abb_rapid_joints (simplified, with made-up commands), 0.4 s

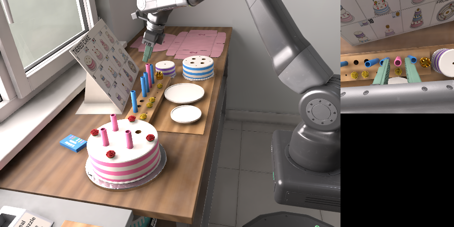R joints 27 49 54 11 59 -32, 668 -346 168, 34 1 -94, 1 -100 0, 30. Torso joints 404. Base. Camera 282 734 612, 23 -81 -53, -97 -24 -6
MoveAbsJ [27.4,49.4,53.9,11.0,59.3,-32.1], v10, fine, tool0;
g_MoveTo 30.0;
Set_torso [404.4];
Set_base [0.0,0.0,0.0];

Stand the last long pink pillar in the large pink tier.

MoveAbsJ [27.4,50.6,55.2,11.4,56.9,-32.7], v50, fine, tool0;
Set_base [-0.1,0.1,0.0];
